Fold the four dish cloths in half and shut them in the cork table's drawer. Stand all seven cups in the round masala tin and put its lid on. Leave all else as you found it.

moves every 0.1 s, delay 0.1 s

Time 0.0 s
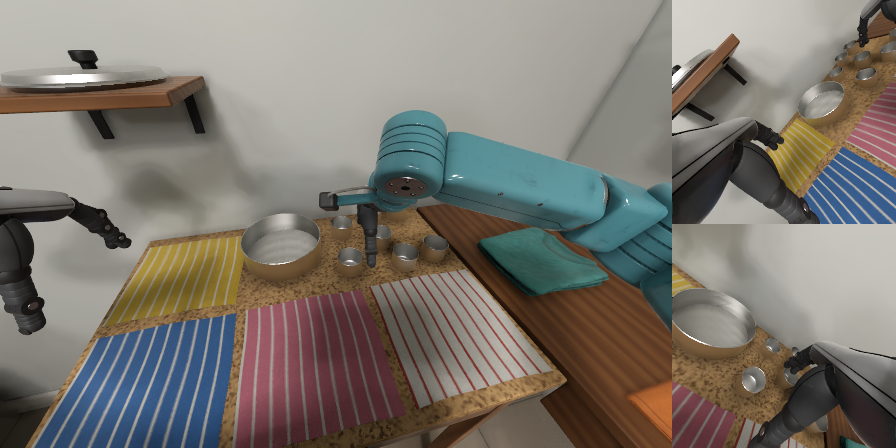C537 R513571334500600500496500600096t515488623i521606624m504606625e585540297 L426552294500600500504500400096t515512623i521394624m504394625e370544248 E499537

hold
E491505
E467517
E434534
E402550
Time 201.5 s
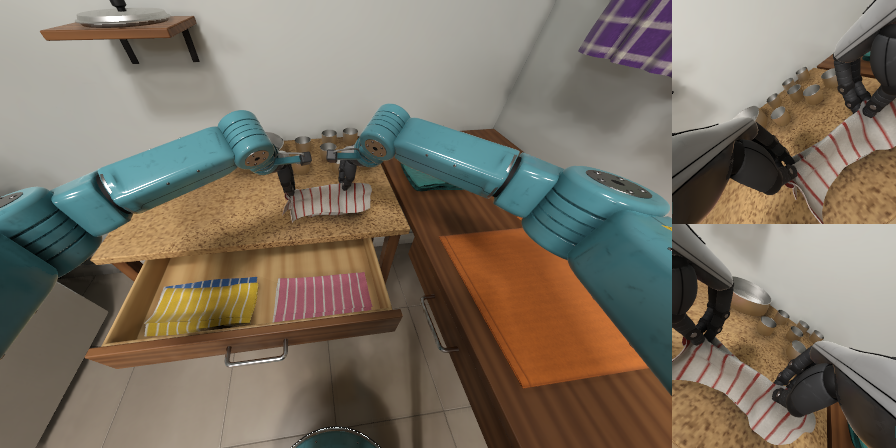C547 R504594369484599499486498599000t516545622i522555625m503551623e575550301 L470594364513599503515501401000t517457622i520443625m503446623e409554293 E500547

R501507487 L502507487
R501507488 L501507488e494501497
R501507489 L501506490
R501506492 L501505492
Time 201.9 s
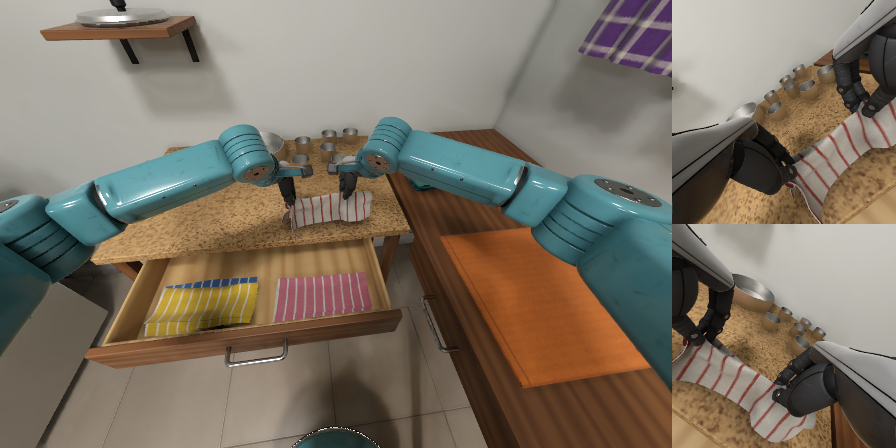C547 R504596364484599499485498599000t516545622i522555625m503551623e577552301 L470596360513599503515501401000t517457622i520443625m503446623e407555292 E500547

R501505495 L501506494
R501505497 L500506497
R500505499 L500505499
R500505501 L500505501
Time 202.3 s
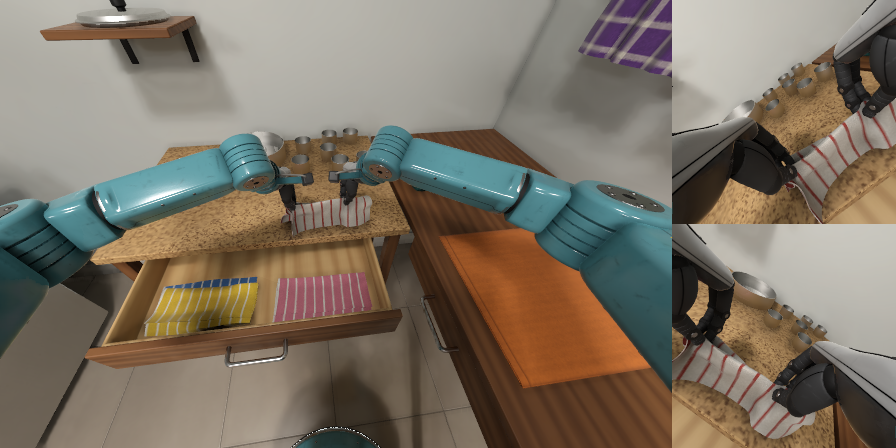C547 R505599362484599499485499599000t516545622i522555625m503551623e579553300 L471599357513599503515501401000t517457622i520443625m503446623e406556291 E500547

R500506502 L500506502
R499506503 L500506503
R499506503 L500505503
L500503502
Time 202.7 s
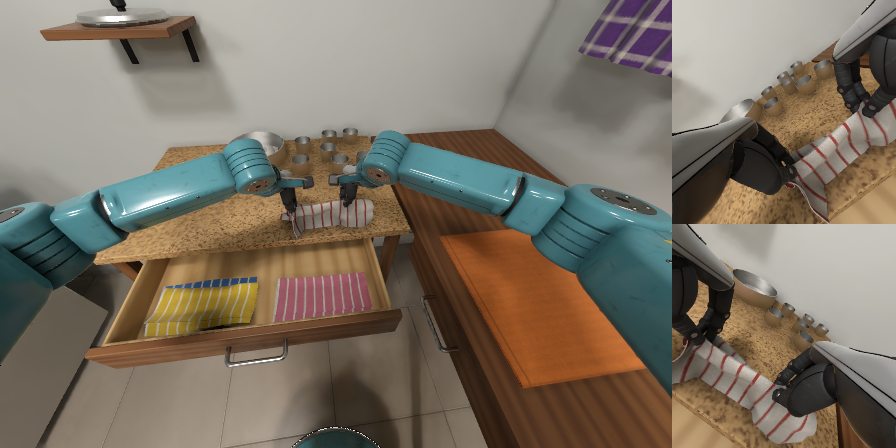C547 R505601363484599499485499599000t516545622i522555625m503551623e578555300 L471601358513599503515501401000t517457622i520443625m503446623e407557291 E500547

hold
hold
hold
hold
R500499503 L500499503
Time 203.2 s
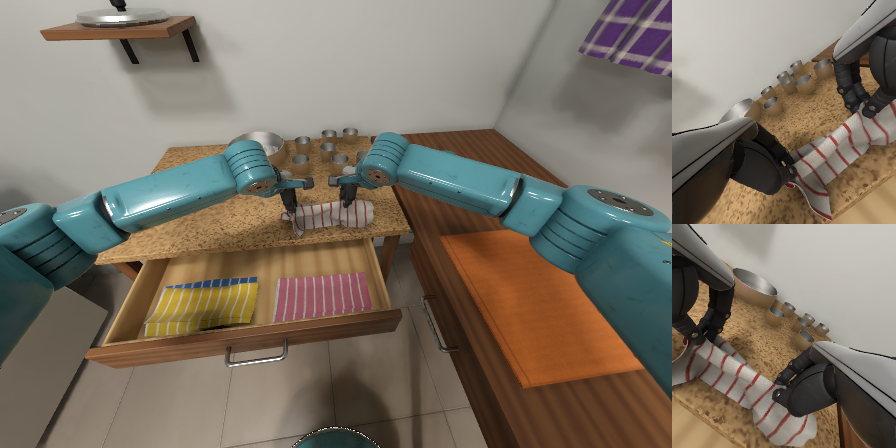C547 R505602364484599499485499599000t516545622i522555625m503551623e578555300 L471602359513599503515501401000t517457622i520443625m503446623e407557291 E500547

R500499505 L499499505
R499499505 L499499506
R499499505t503525487 L499499505
Rt502518492i498483493m501496498 L500499503
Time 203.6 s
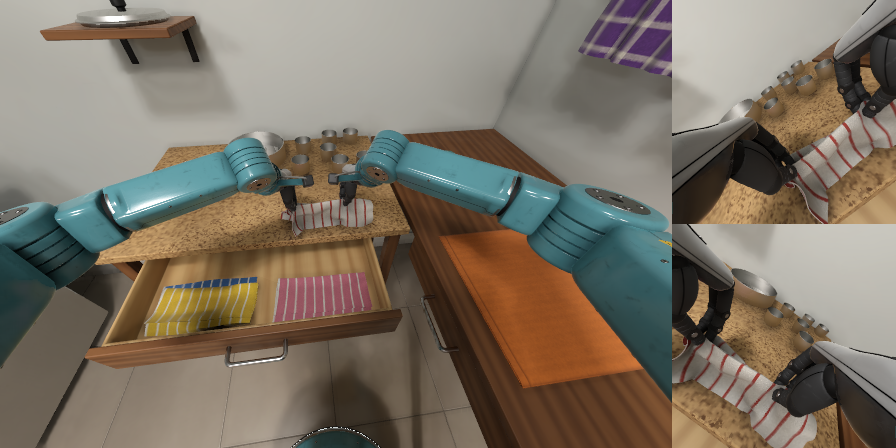C547 R504601365484599499485499599000t516545622i522555625m503551623e577554300 L470601361513599503515501401000t517457622i520443625m503446623e408557291 E500547

R500500502t500503499i498494497m501502500
Rt499491502i498503500m501508502
Rt498489503i497505500m501508502
Rt499488503m500507502
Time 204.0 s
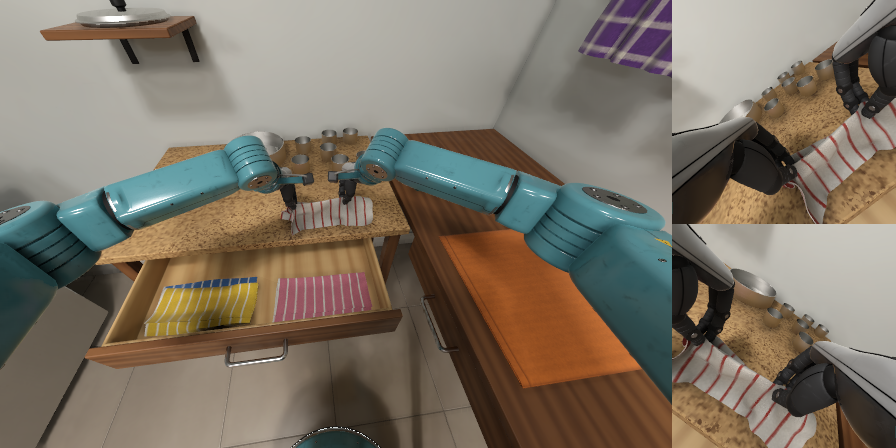C547 R504601366484599499485499599000t515543622i522556626m504554624e576554300 L470601361513599503515501401000t517457622i520443625m503446623e408557291 E500547

Rt500494501m500503500
Rt500499500m500501500
Rt501500500i500501500
Rt500499500i500502500m500502500
